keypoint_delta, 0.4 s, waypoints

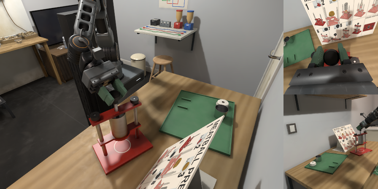R -88 283 392, 61 57 -55, -67 0 -74, 41. Base. Camera 545, -2 58 81, 100 4 0

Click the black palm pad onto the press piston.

R500502500509500510491500489 B500500500
